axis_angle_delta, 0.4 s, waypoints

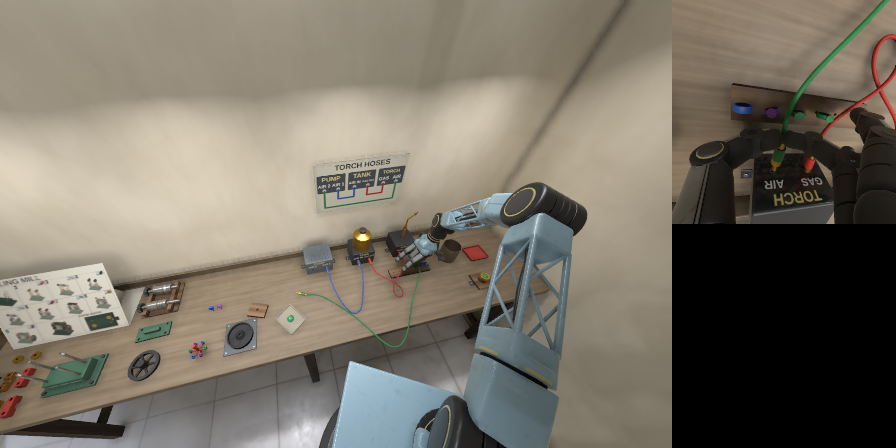R 801 5 849, -6 20 -98, -58 79 20, 0, tips 0 -14 159, 30 95 176, 0 8 161, -30 94 176. Base. Head 15 45. Camera 19 225 1814, 68 19 -71, 26 -96 0

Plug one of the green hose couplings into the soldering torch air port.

position: -0.1 0.0 -1.1; rotation: -0.30 -0.93 -0.20 0.1; thumb: 0.0 0.7 -0.4; index: 0.0 0.0 0.0; middle: 0.0 -1.0 -0.5; ring: 0.0 0.0 0.0
base: 0.0 0.0 0.0
